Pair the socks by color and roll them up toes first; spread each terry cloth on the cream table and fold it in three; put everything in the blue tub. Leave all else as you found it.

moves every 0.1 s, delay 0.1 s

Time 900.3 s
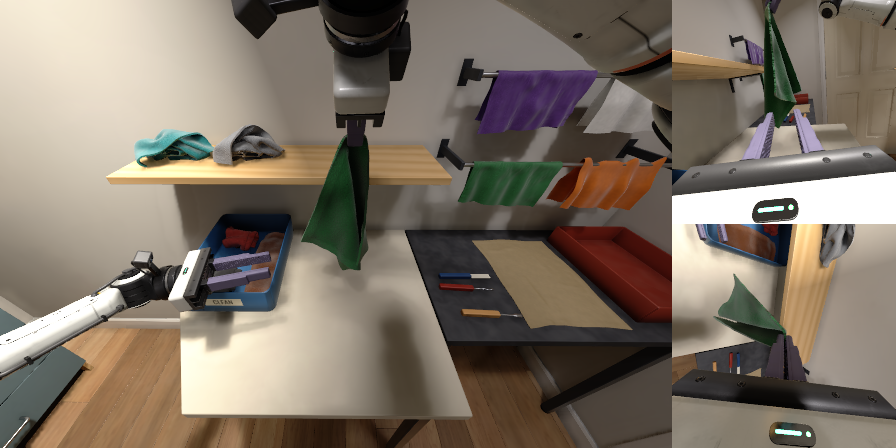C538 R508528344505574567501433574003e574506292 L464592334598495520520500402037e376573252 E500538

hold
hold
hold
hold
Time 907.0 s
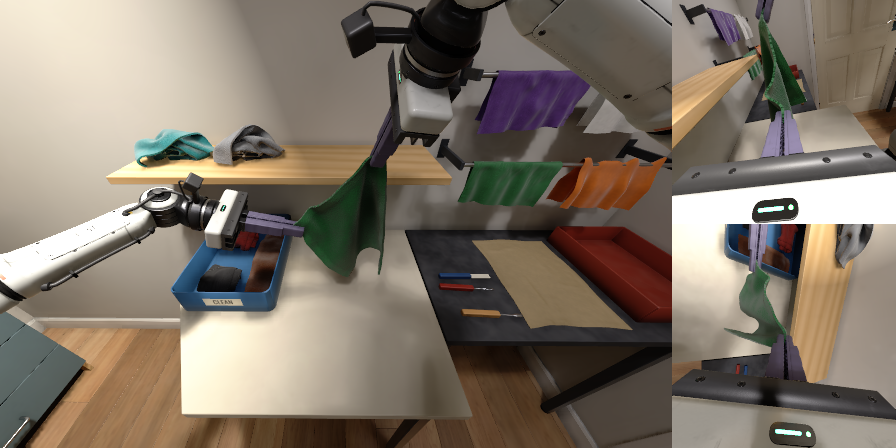C538 R519540349485582555501445583003e592519292 L482577346595531509505512401003e383558273 E500538

R512518505494496506500 L497495507504498515500
R511518505495496506500 L497495507504498515500
R511518506495497506500 L498495507504498515500e504474509
R511519506494497506500e513513494 L499495507504498516500
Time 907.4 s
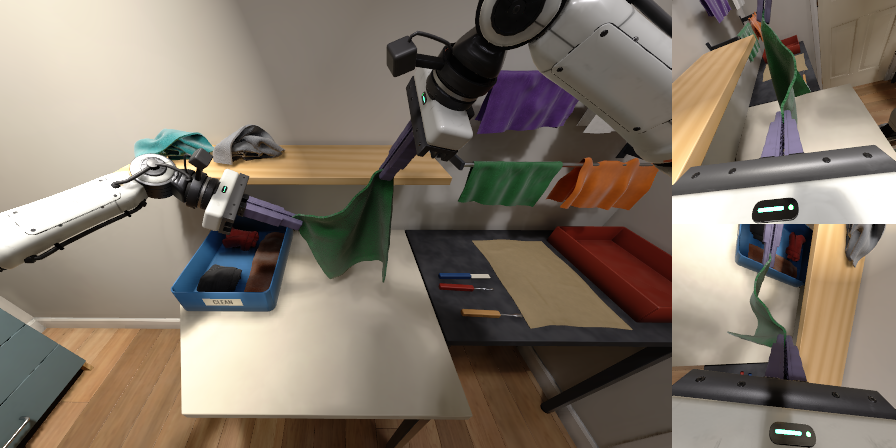C538 R524548351474585547501452588003e599527289 L480575349585551514505518402003e383548276 E500538

R511520505494497506500 L498494508504498516500
R510521505495498506500 L498494508503498515500
R510522506495498506500 L499495508503498515500
R510522505494498506500 L499495508504498515500
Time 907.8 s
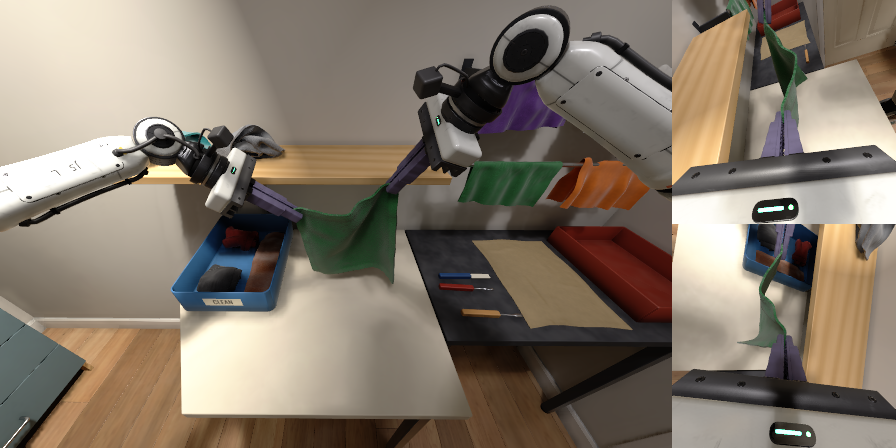C538 R529557354464585538501460591003e605534287 L480573353570569519503524403003e386537280 E500538

R509522505494498506500 L499494508504498515500
R508522505495497505500 L500494508504498515500
R507518504496498504500 L501495507503498512500
R505513503497499503500 L501496504502498509500
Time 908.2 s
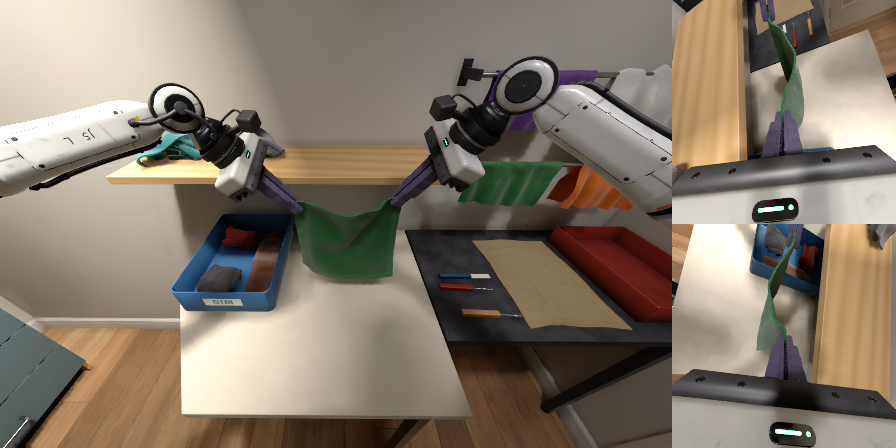C538 R533567356456585530501467594003e608541285 L480570356553581525500530405003e392528284 E500538

R502507501 L500498502
R500502500499500500500
hold
R500500500
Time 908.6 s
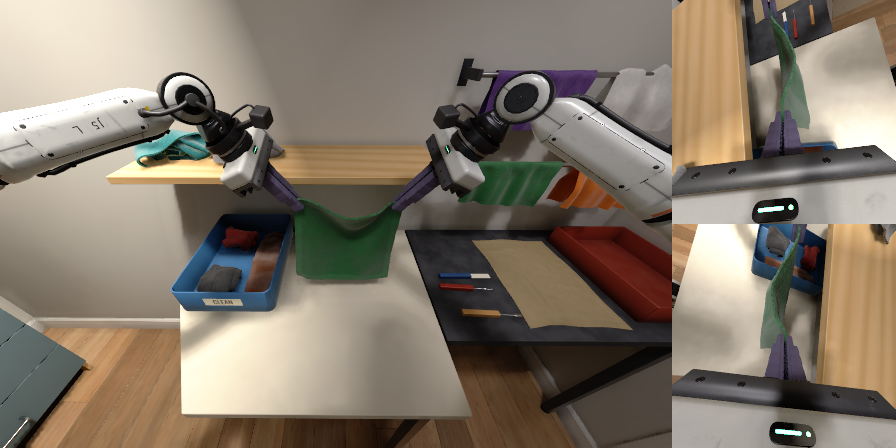C538 R534569356454584528501469595003e608543284 L480570357547584527499531405003e396525286 E500538

hold
hold
hold
hold
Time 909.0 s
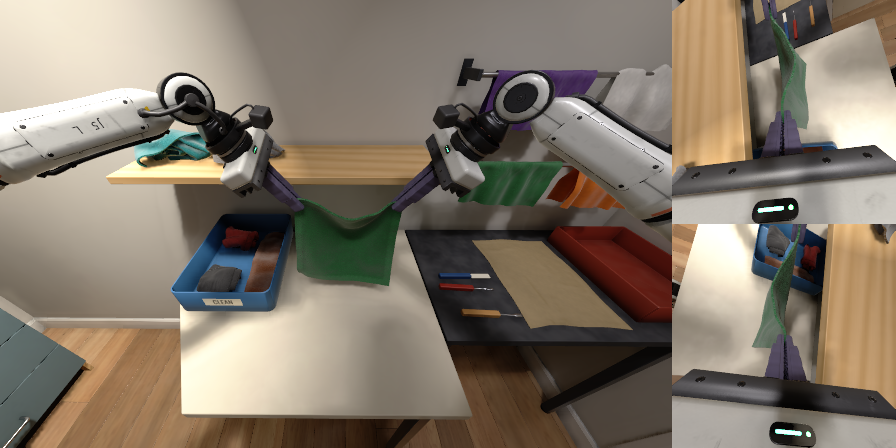C538 R534570356454584528501469595003e608543284 L480570357548584527499531405003e395525286 E500538

hold
hold
hold
hold
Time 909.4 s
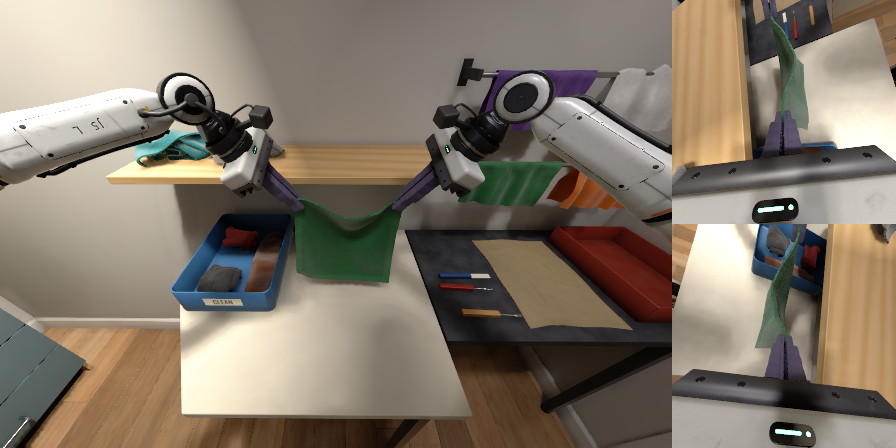C538 R534570356454584528501469595003e608543284 L480570357548584527499531405003e395525286 E500538

hold
hold
hold
hold
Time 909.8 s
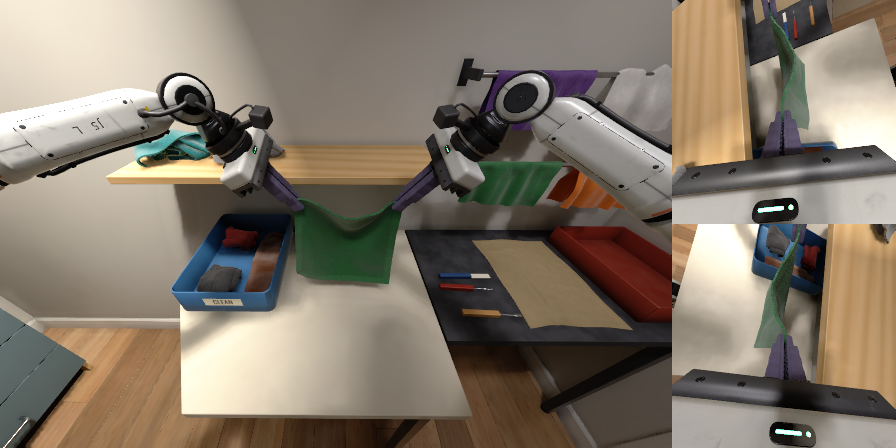C538 R534570356454584528501469595003e608543284 L480570357548584527499531405003e395525286 E500538

hold
hold
hold
hold
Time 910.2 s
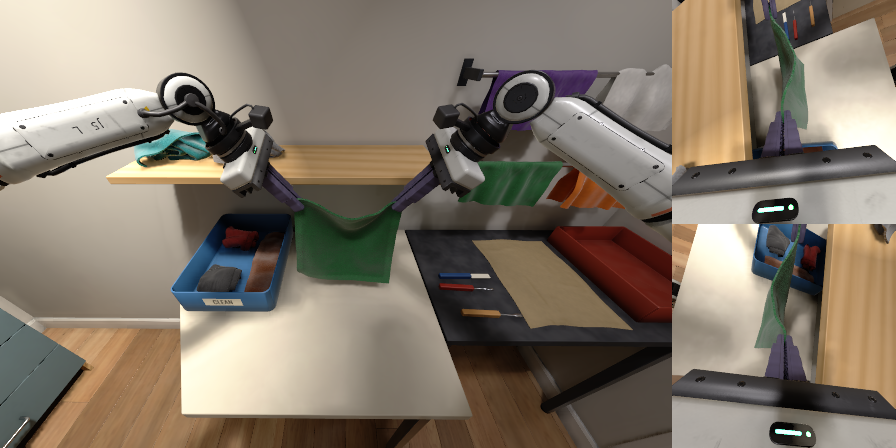C538 R534570356454584528501469595003e608543284 L480570357548584527499531405003e395525286 E500538

hold
hold
hold
hold
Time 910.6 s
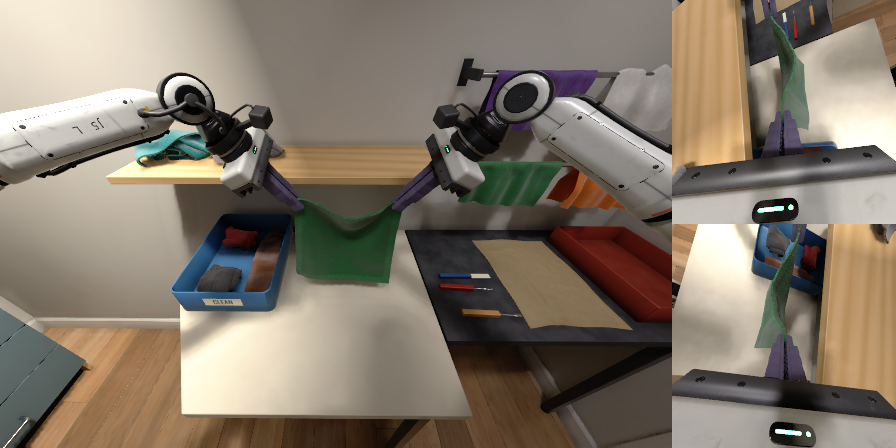C538 R534570356454584528501469595003e608543284 L480570357548584527499531405003e395525286 E500538

R502506505 L498505504500500501500
R504512509 L497511509500500502500
R504519510500500498500 L497519510500500502500
R504524508 L496523508501500503500
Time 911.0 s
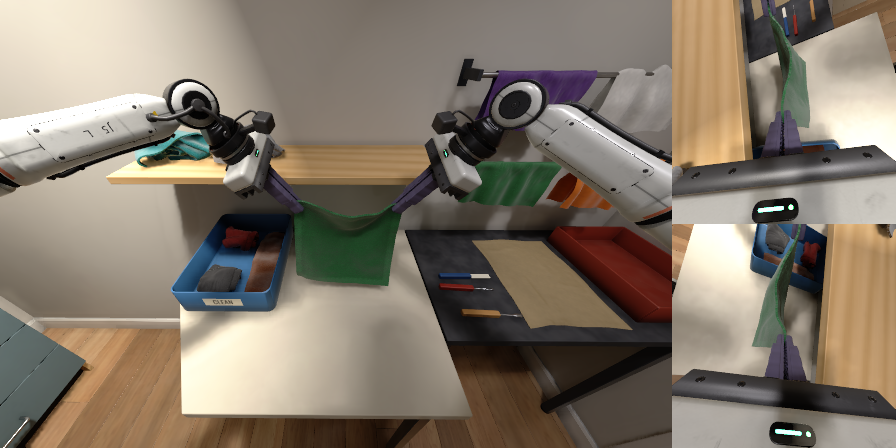C538 R535573359454585528501469595003e608544284 L479573359546585527499531405003e396525287 E500538

R503525500501501499500 L497524500
R502525492e511508490 L499525492502500501500
R500524485502500500500 L499524485503499500500
R500524481502500500500 L499524481
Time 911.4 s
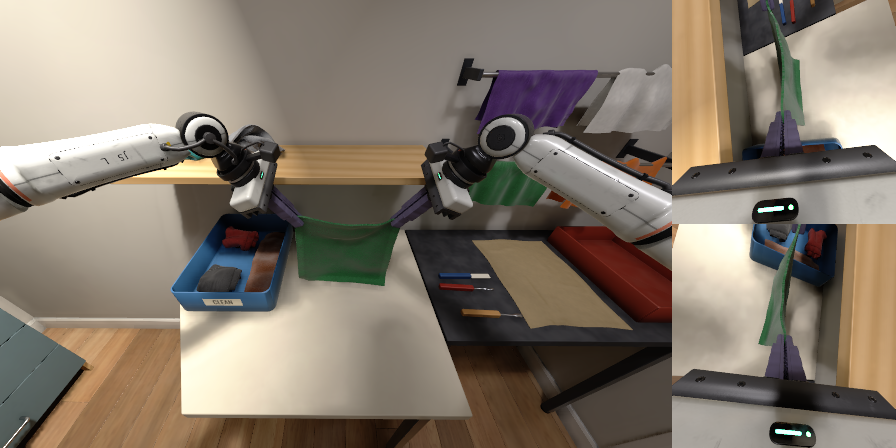C538 R536584358456585530501468595003e610548282 L478584358544585529498533406003e395529287 E500538

R500524480501500500500 L500524481501500500500
R500523481501500500500 L500523482501501500500
R500522481 L500522481502501500500e489503491
R500522481501499500500 L499522480e489505491
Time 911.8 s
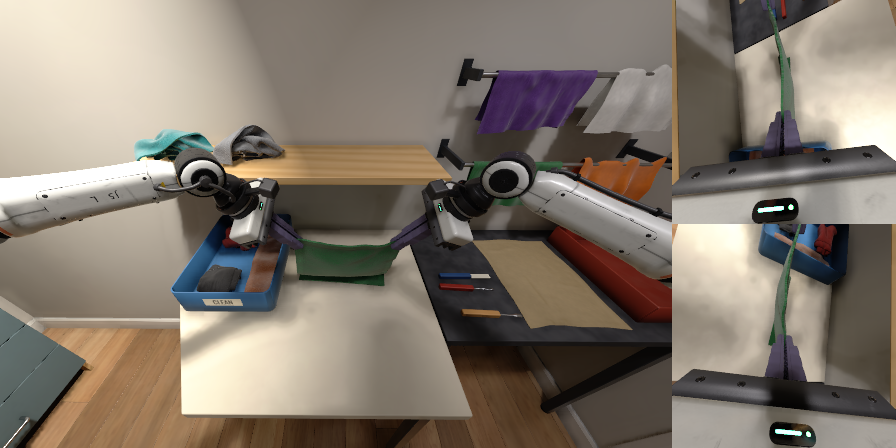C538 R536595349456584532501465594003e616553276 L478595350544584531498535406003e390533283 E500538

R500522481 L499521481502500500500e492507493
R500521480501500500500 L500521480
R500521479501500500500 L500521480501500500500
R500520479501500500500 L500521480501500500500
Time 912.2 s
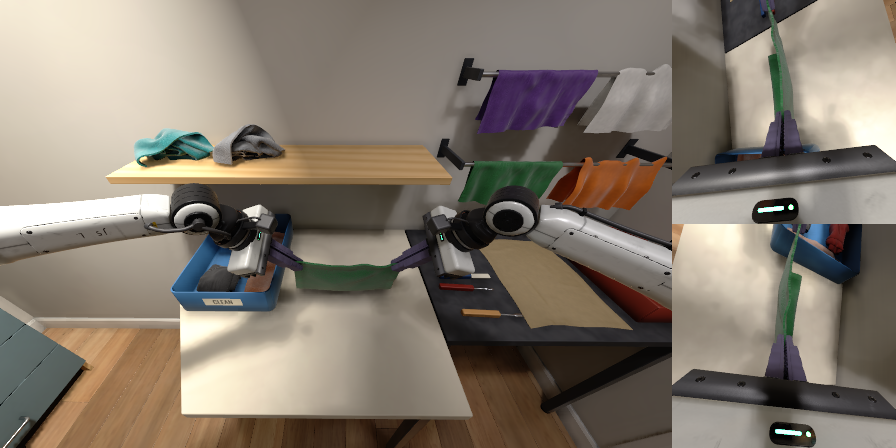C538 R536604341456583534501463593003e621556269 L478604341544583533498537407003e386536279 E500538

R500521480501500500500 L500521479502500500500
R500521480501500500500 L499521479
R500521479501500500500 L499521480501500500500
R500521479501500500500 L500521480501500500500
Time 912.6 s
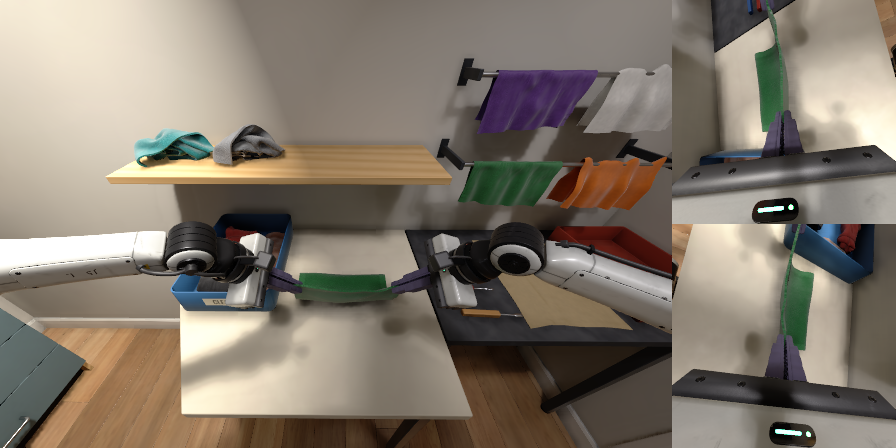C538 R536613331456583535501461592003e624559262 L478613332544583535499539408003e382540276 E500538

R500521479501500500500 L500521480501500500500
R499521479501500500500 L500520479502500500500
R500520479501500500500 L500520479
R500519479 L499520479501500500500
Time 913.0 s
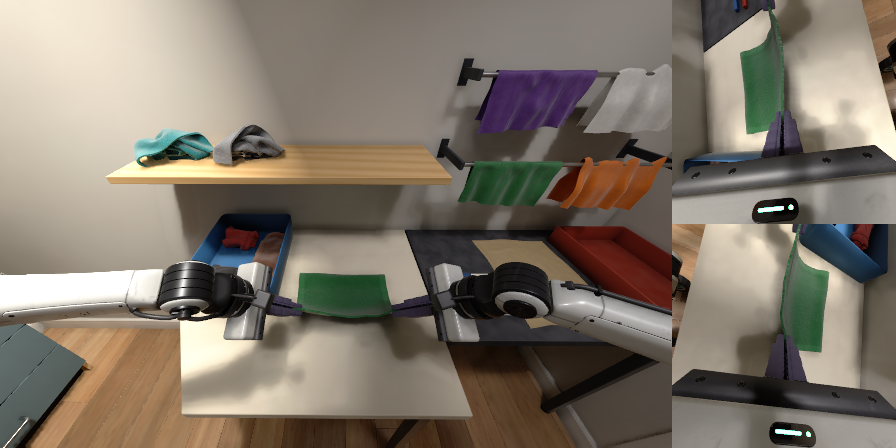C538 R535623322456582537501459591003e627561256 L478623323544582536499541409003e380546273 E500538

R500519478501500500500 L499519478e496511493
R500519477 L500518477501500500500e497512493
R500518476 L500517476e498513493
R500517476 L499517476
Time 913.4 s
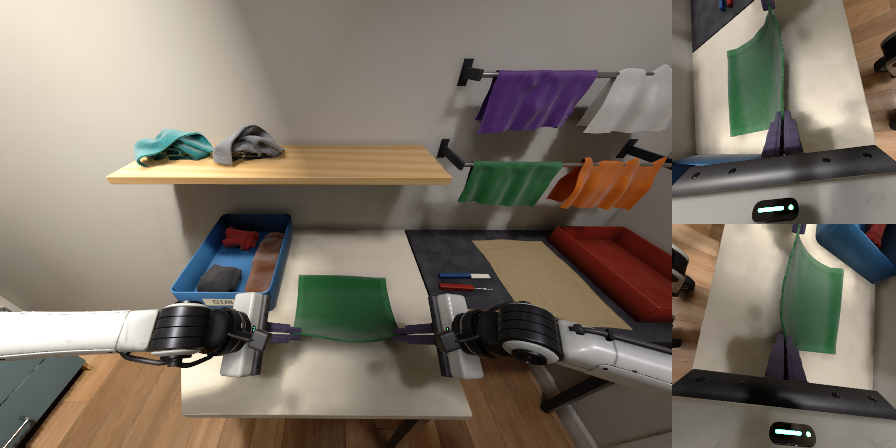C538 R535631312456581538501458591003e629563250 L477631313544581537499542409003e379551270 E500538

R500515475 L499515475
R500512475 L500513475499500500500
R500509478499500499500e503498493 L500509478
R500505484 L500505484499500500500
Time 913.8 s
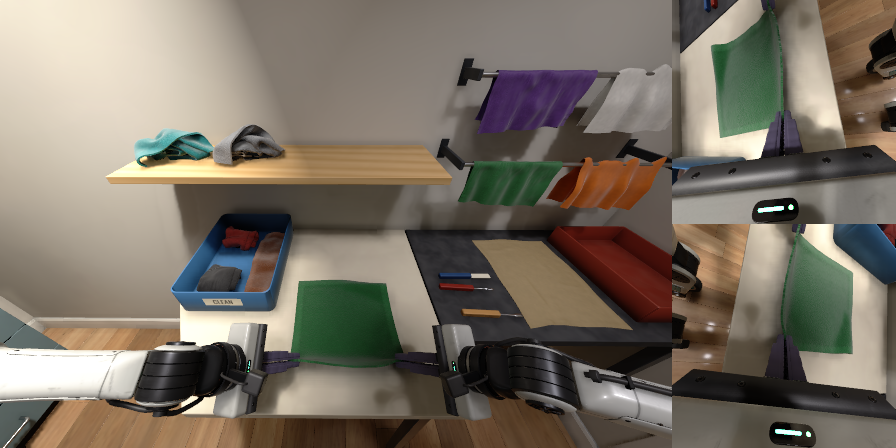C538 R535637301456581538501458591003e630564245 L477637302544582537499542409003e377557266 E500538

R500502492499499500500 L500502492
hold
L500500500
hold
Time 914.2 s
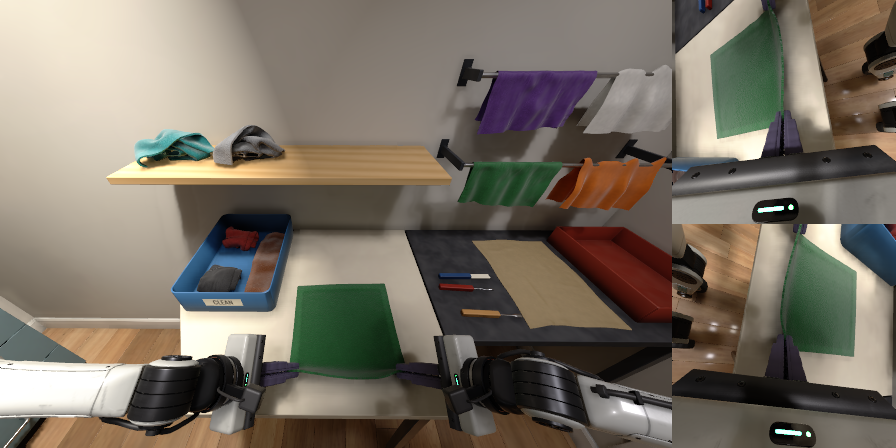C538 R535638298456582537500459591003e631563244 L477638299544582536499541409003e377559265 E500538

hold
R500500500500500500528 L500500500500500500528
hold
hold
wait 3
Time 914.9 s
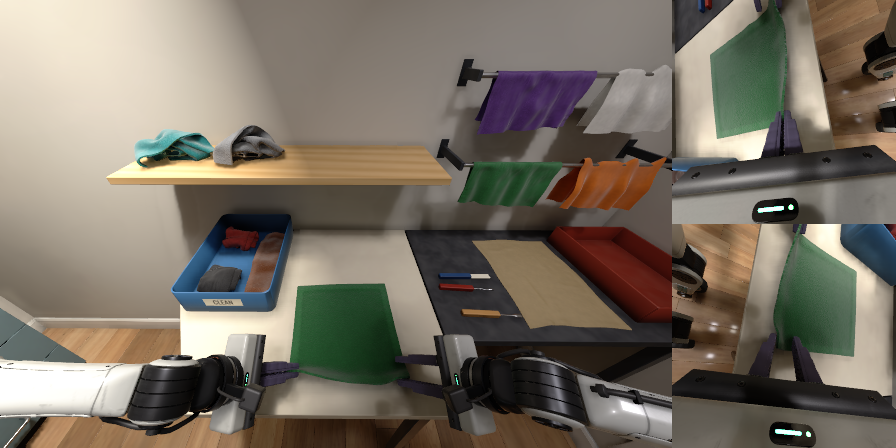C538 R535638298456582537500459591031e631563244 L477638299544582536499541409003e377559265 E500538

hold
hold
hold
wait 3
R508497498 L492496499
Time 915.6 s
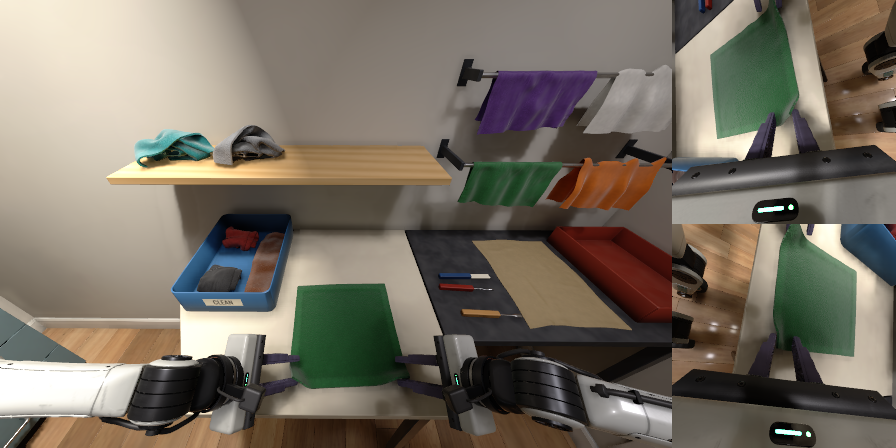C538 R535638298456582537500459591031e631563244 L477638299544582536499541409031e377559265 E500538

R516492497 L485492498
R517487498498501499500 L483488498498500501500
R515484503496501498500 L484485502496499502500
R510482514494500496500 L488482512493499504500
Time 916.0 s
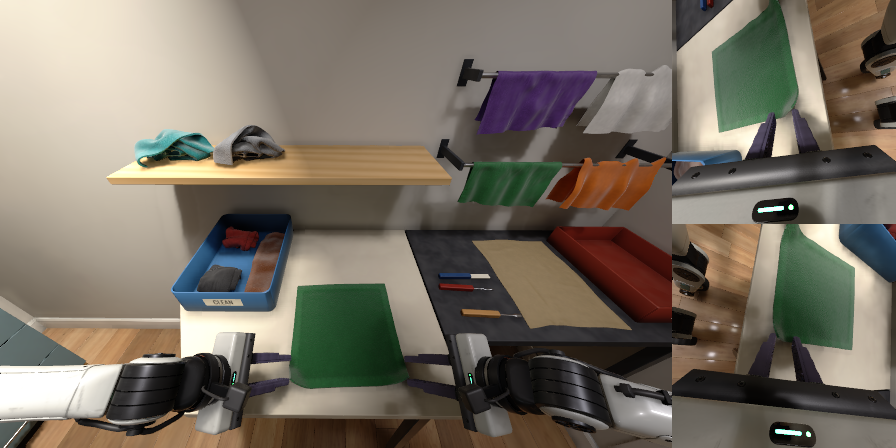C538 R540635297457583536501460592031e634558240 L472635298544583535499540408031e373555261 E500538

R505482524491500495500 L492481521490498505500
R501486529490500495500 L496486527490498505500e513480525
R500492530490500495500 L498492528490498505500
R498496530491500495500 L500497528491498505500
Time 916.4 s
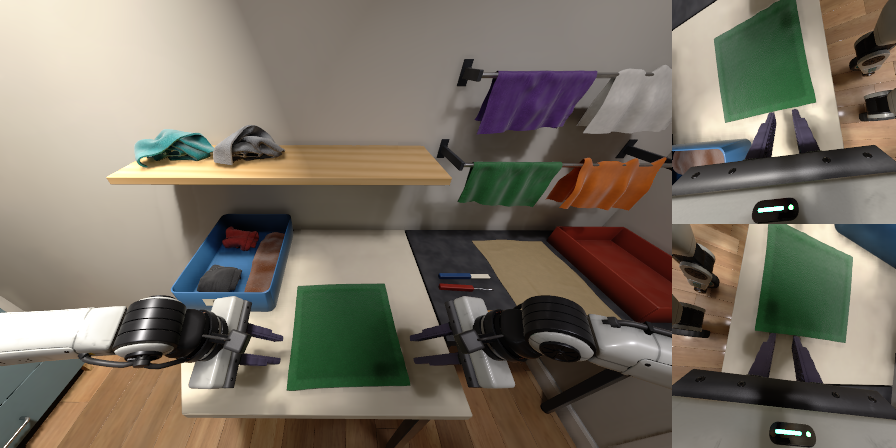C538 R543628306463589526499472596031e631557248 L468628306538589526499528404031e375546266 E500538

R496499530493500495500 L503499528492498504500
R493501531494500496500e478505535 L504501528493498504500
R491501532494501496500 L505501529494498504500
R490501532494501496500 L506501530494499503500
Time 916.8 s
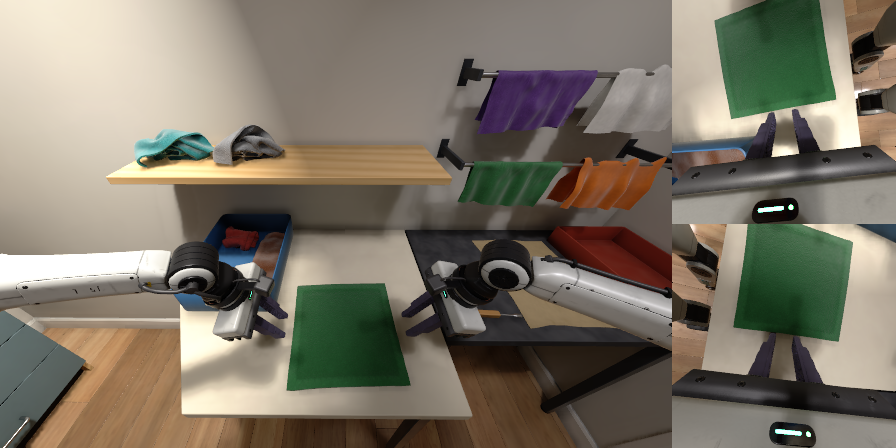C538 R542627320469594514497484599031e622561264 L469627319531594515500515401031e383543277 E500538

R489501531493500496500 L507501530493499503500
R490500530494500496500 L507501529493498504500
R491501529494501496500 L506501529494498504500
R493503529496501497500 L506503528496499503500
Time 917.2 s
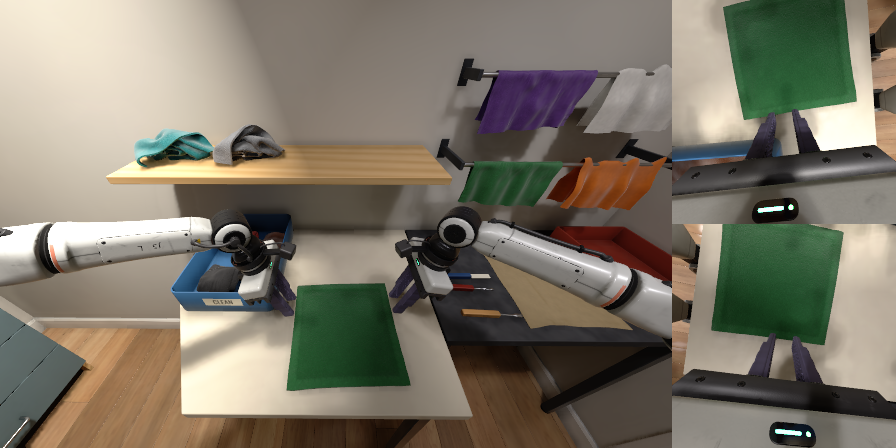C538 R537627334474597504497495600031e609562279 L472627332525597505502504400031e395543287 E500538

R494506528498500498500 L505506527497499502500
R496513528 L505513526
R496519526 L505519525
R497519520 L503519521
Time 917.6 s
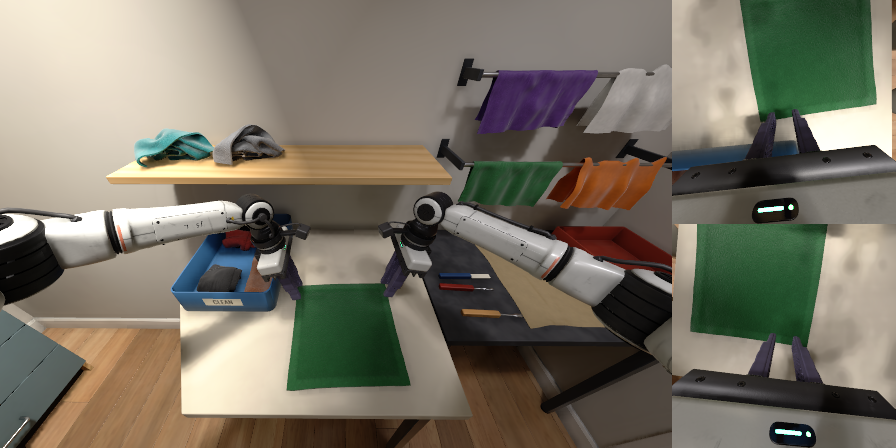C538 R534630346477597499497500600031e596563288 L475630344522597499503499400031e407546294 E500538

R498515514 L502514515
R500508508 L501508507
hold
hold
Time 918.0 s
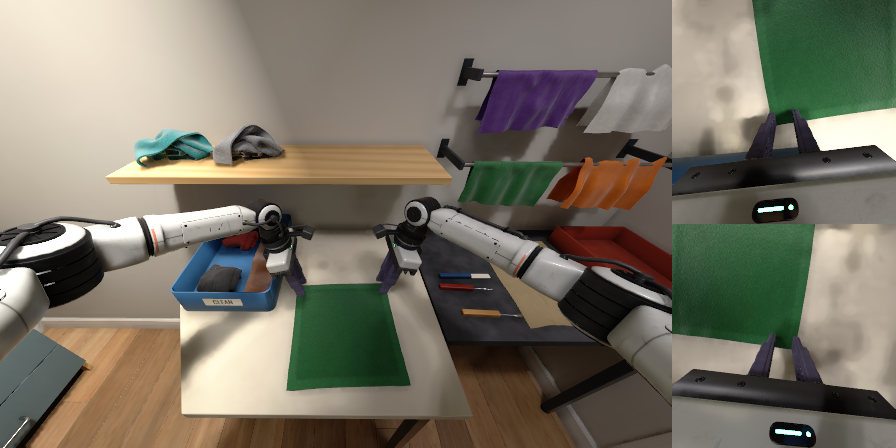C538 R533637353477597499497500600031e589565290 L476637350522597500503499400031e413550296 E500538

hold
R500504500 L500504501
R499509501 L500508502
R499510501 L500510501
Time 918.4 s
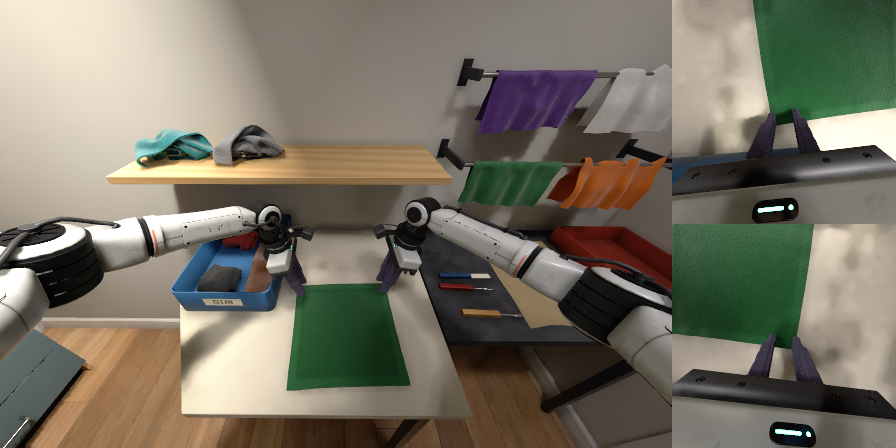C538 R533637353478597500497500600031e590565290 L476637351522598500503500400031e414550296 E500538

R499509501 L499509501501500500500e501501500
R499506500 L500505501
L501501501
hold
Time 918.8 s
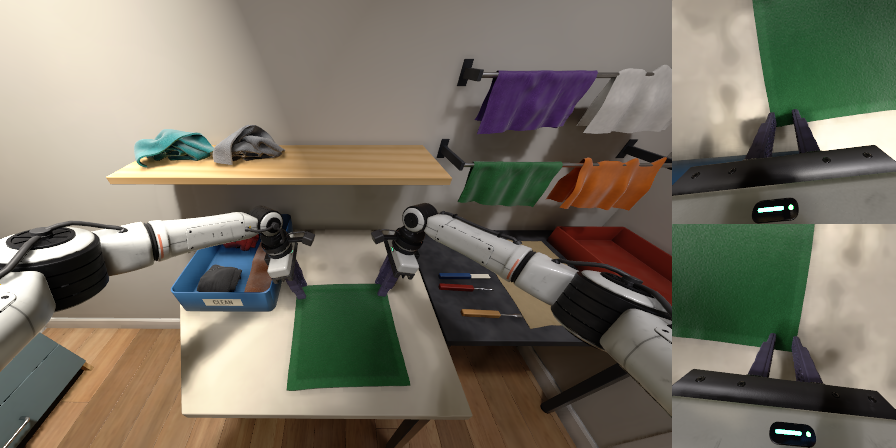C538 R533641353478597500497500600031e588567290 L476641351522597501503500400031e415552296 E500538

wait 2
R500501500 L500501500
R500503500 L499503500
R500504500 L500504500
R500504500 L500504500
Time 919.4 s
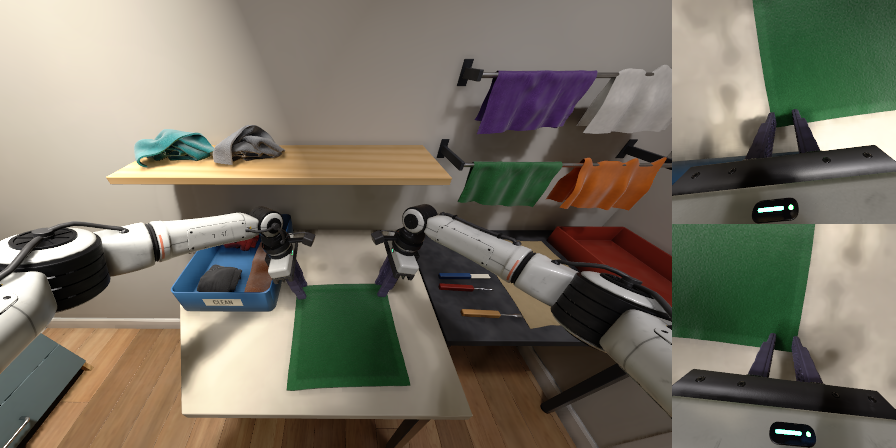C538 R533642353478597500497500600031e588567290 L476642351522597501503500400031e415552296 E500538

R500505500 L500505500
R500504500499500500500 L500505500
hold
hold
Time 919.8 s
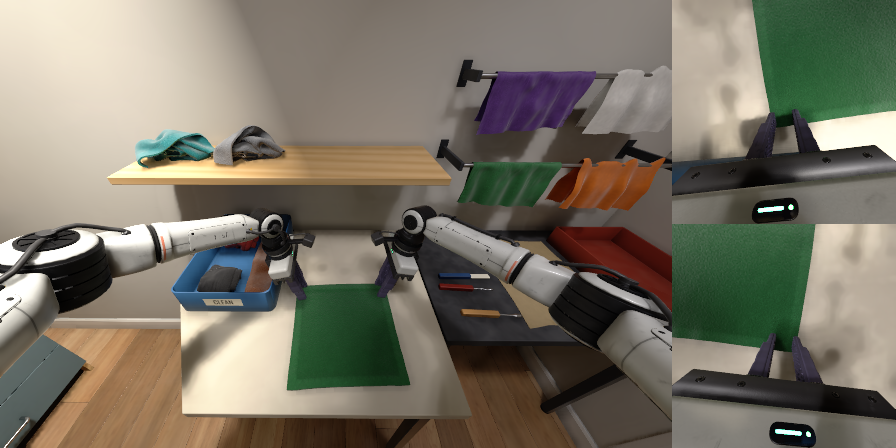C538 R533642354477597499497500600031e587567291 L476642352522597501503501400031e415553297 E500538

R500504500500500500497 L500505500500500500497
hold
R500505500
R500505500500500500508 L500505500500500500496
R500505500500500500497 L500505500500500500508
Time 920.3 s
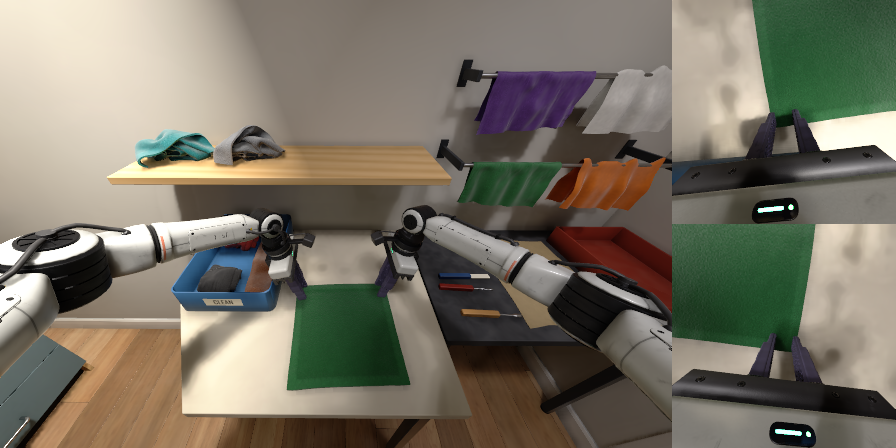C538 R533642354477597499497500600028e587567291 L476642352522597501503501400031e415553297 E500538

L500505500499500500497
hold
R501505500499500500508
R501505500499500500497
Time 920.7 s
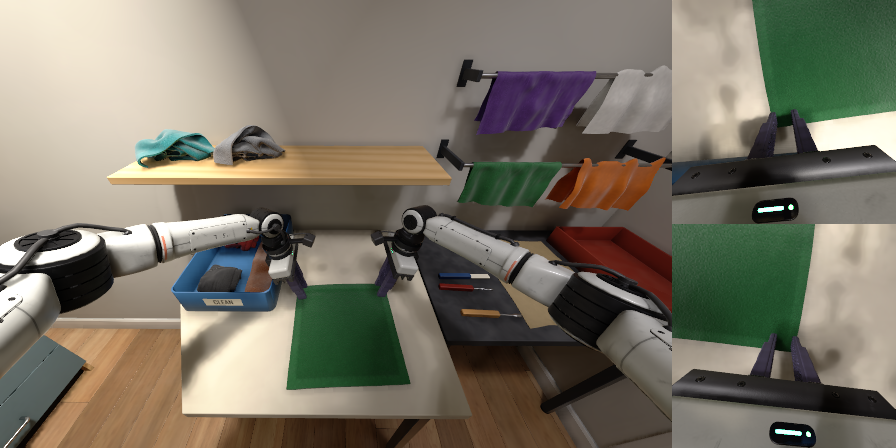C538 R533642354477597500497500600025e587567291 L476642352522597501503500400029e415553297 E500538

L500506499
hold
R501506499 L500506499500500500508
R501506499500500499497
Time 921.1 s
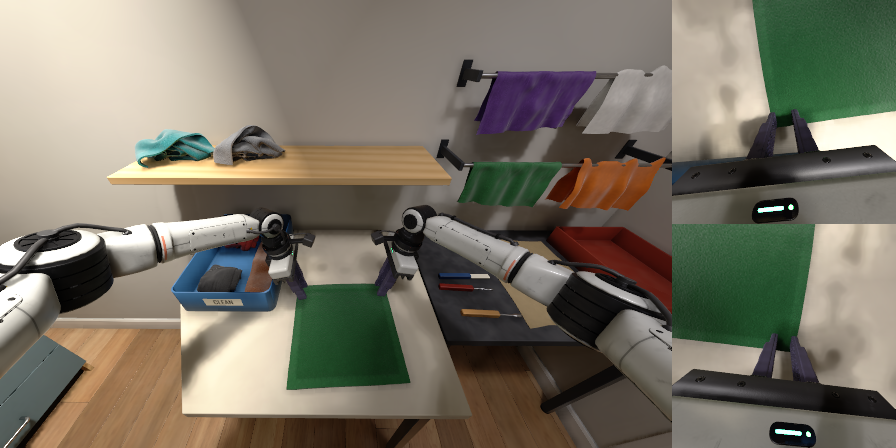C538 R533642354477597499497500600023e587567291 L476642352522597501503500400029e415553297 E500538

L499506500500499500497
R501506500500500500497
hold
R501506500499500500497
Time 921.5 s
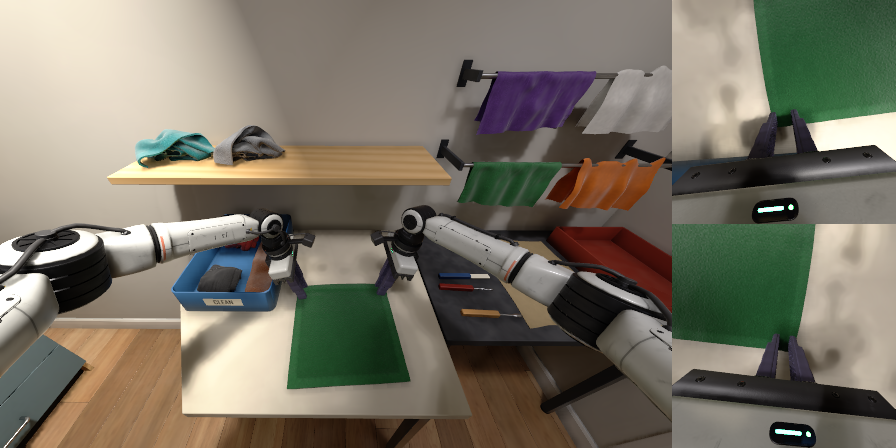C538 R533642354477597500497500600017e587567291 L476642352523597502504501400027e415553297 E500538

hold
R501505500500500499497 L499506499499500500497
hold
R501505499500500500497 L499506500500500500497
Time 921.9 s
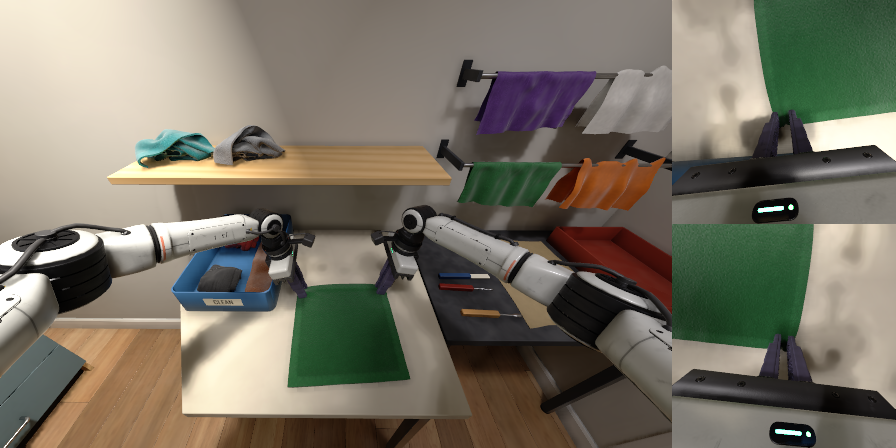C538 R533642354478597499497500600012e587567291 L476642352523597501504500400019e415553297 E500538

hold
R501506500499500500497 L499507499500500500497
hold
L499506499499500501497
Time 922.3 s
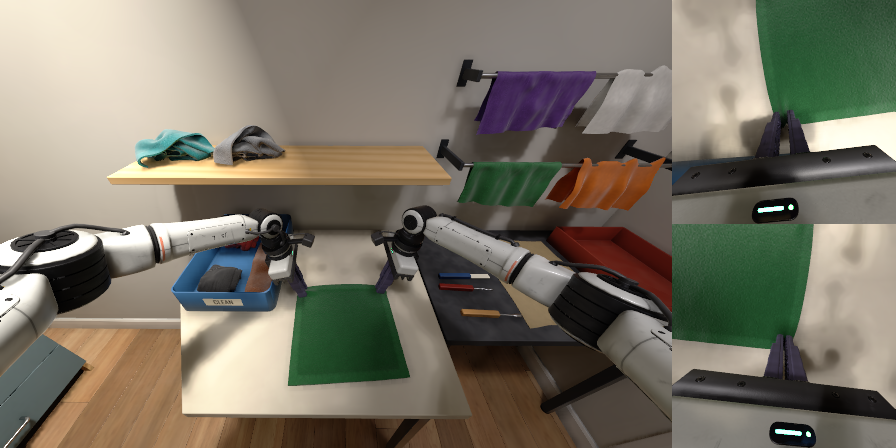C538 R533642354477597500496500600004e587568291 L476642352523597502504501400014e414553296 E500538

hold
L499507500499500500497
hold
L499507500500500501497
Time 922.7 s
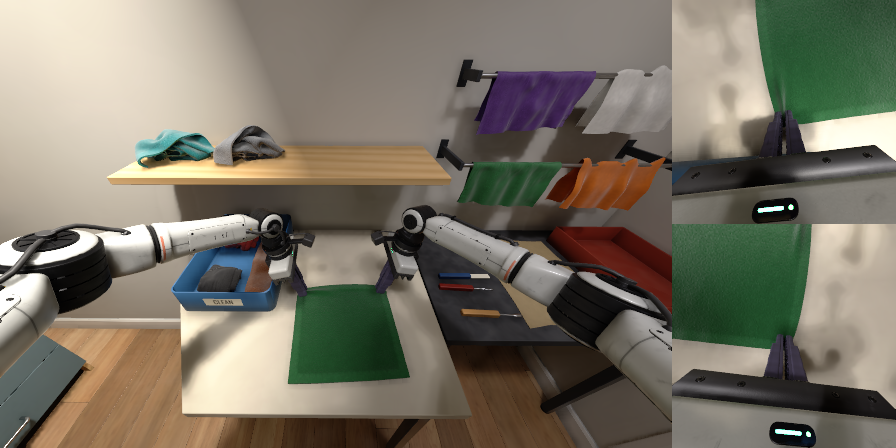C538 R533642354477597499496500600004e587567291 L476642352523597501504500400007e415553297 E500538

L499506500500500501500
R501507500
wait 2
R501506500 L499506500500500500508
hold
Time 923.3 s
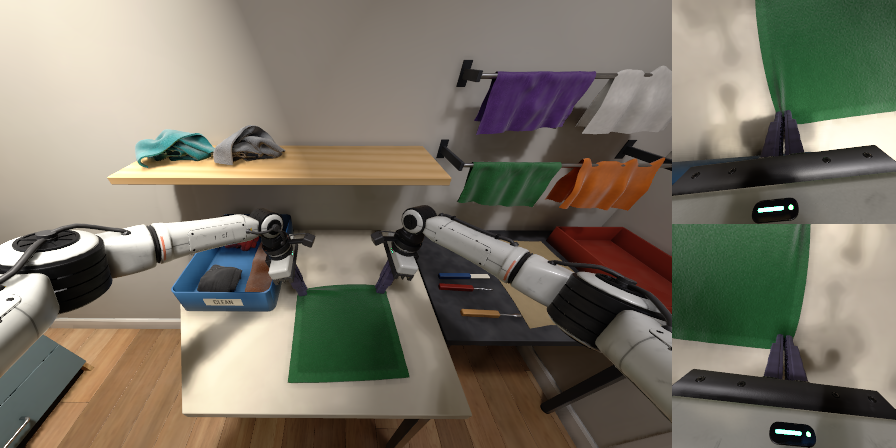C538 R533642354477597499496500600004e587568291 L476642352523597501504501400005e415553297 E500538

hold
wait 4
R501506500500500500497 L499507500499500501504
hold
L499507500500500500500
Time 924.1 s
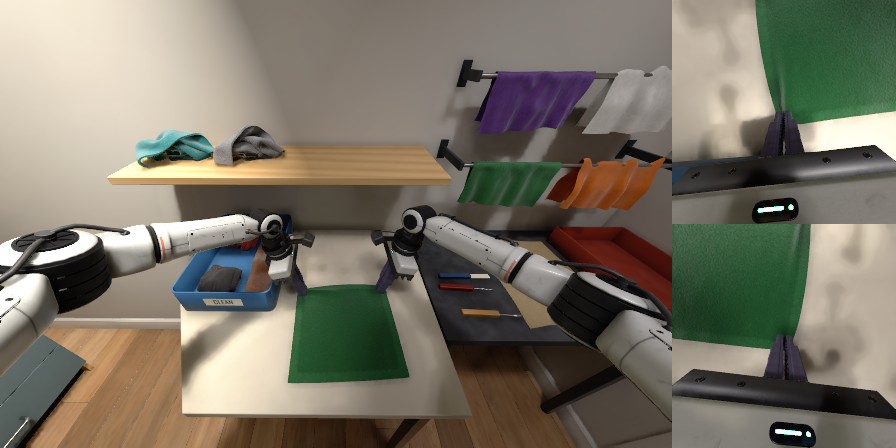C538 R533642354477597499496500600004e587568291 L476642352523597501504500400005e415553297 E500538

R501507500499500499504
R501507500499500499504
hold
hold
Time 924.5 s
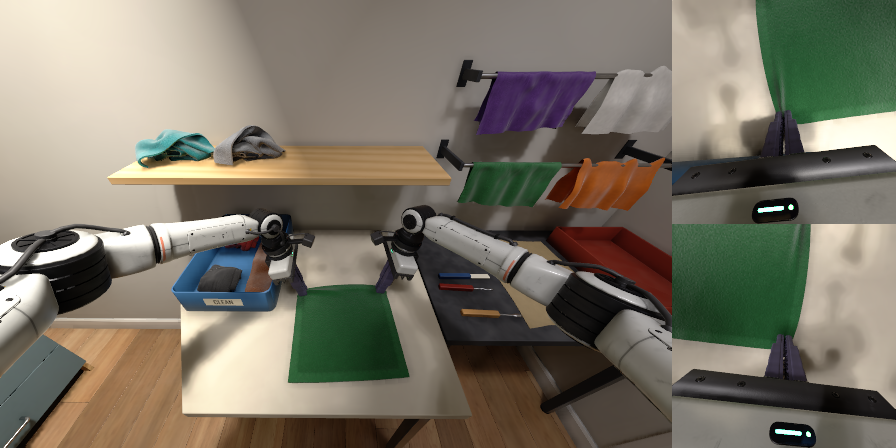C538 R533642354478597499496500600003e587567291 L476642352523597502504501400005e415553297 E500538

hold
hold
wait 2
R501502499501500500500 L499502500500500501500
R501497499502500500500 L499498499501500501500
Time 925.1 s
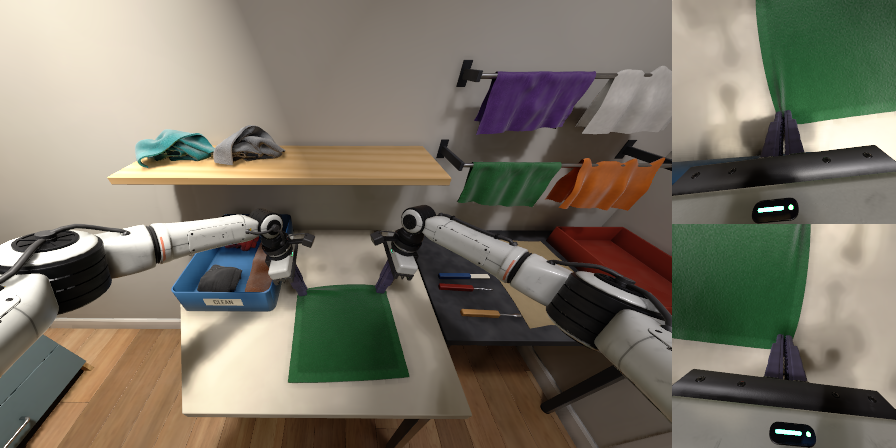C538 R533642354478597499496500600003e587567291 L476642352523597502504501400005e415553297 E500538

R501491497504500500500 L499492497503500501500
R501486495506500500500 L499485495506500501500
R501485492508500500500 L500484493508500501500
R501486490509500500500 L500486491509500500500
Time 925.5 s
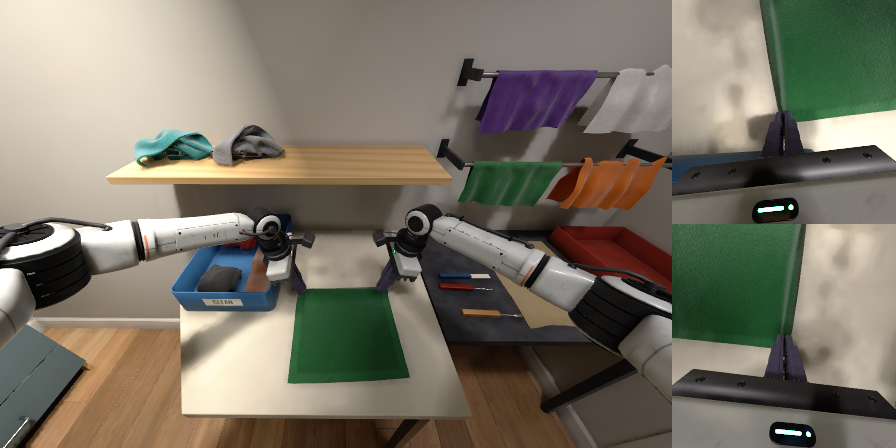C538 R533638352478597507496492600003e593567288 L476638350521597508503508400004e411549295 E500538

R501489488510500501500 L500489488510500500500
R500492486510500501500 L500491486510500501504
R501494485510500500500 L500494485510500501500
R501495485509500500500 L501495485510500500500
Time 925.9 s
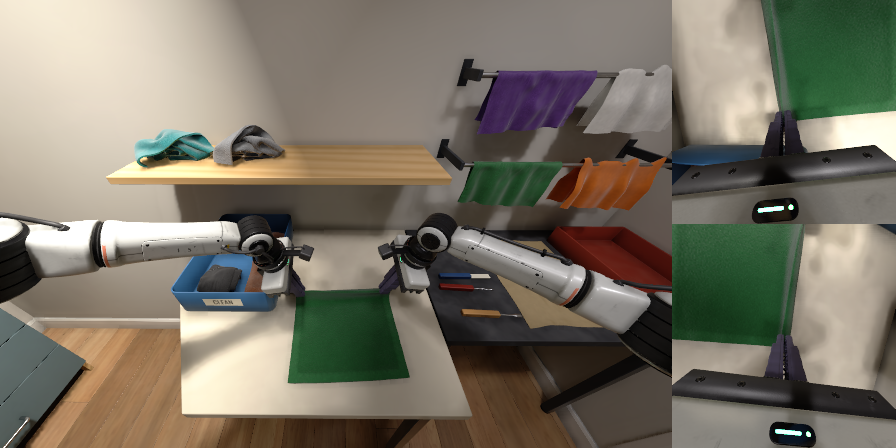C538 R533633346477595522497476597003e603567282 L476633344521595523503523403004e402544292 E500538

R501497484509500501500 L501497484510500500500
R501499484509500500500 L501499484509500501500
R500503484509500500500 L500502484509500501500
R501505484509500500500e513503485 L500505485509500500500
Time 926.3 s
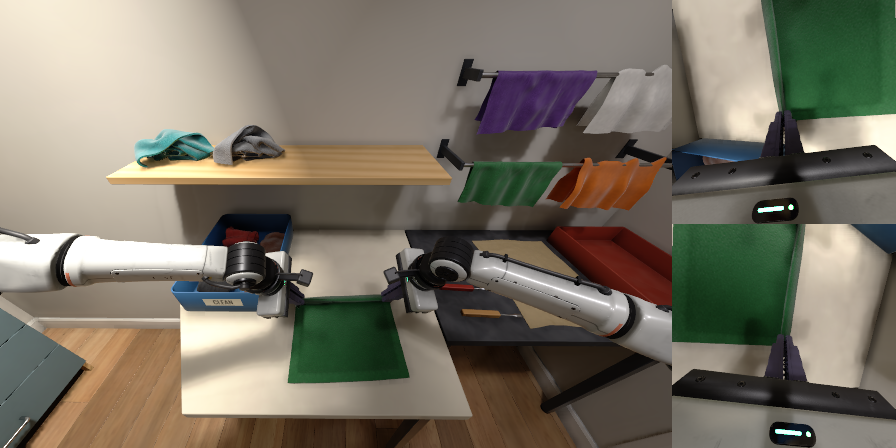C538 R533632339477590536497463593003e611568274 L476632337520591537503537407004e397543289 E500538

R501506485509500501500e512502485 L500507485508500500500
R500508486508500501500e509505485 L501508486508500501500
R500510487506500500500 L501509487507500501500
R501511488505500500500 L501511488505500500500
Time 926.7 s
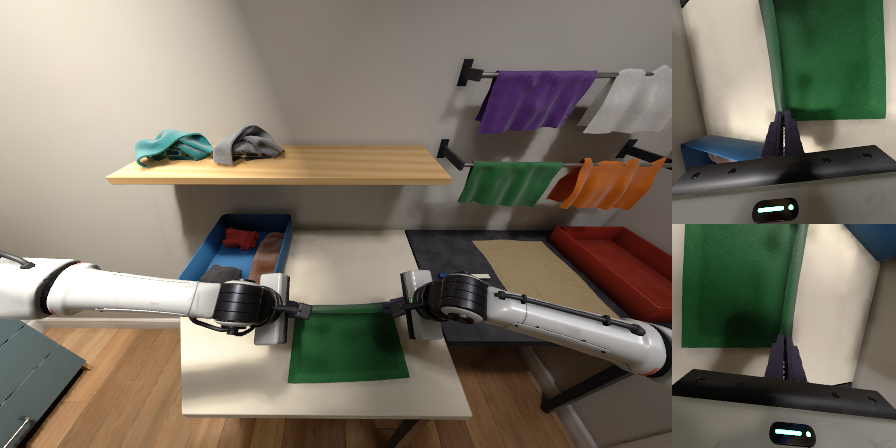C538 R533635332476585547497451587003e616569268 L477635330520585548503548412004e394548286 E500538

R500510491503500500500 L500510491504500500500
R500508494502500500500e501509492 L500508494
R500505497 L499505497501500500500
L500502499
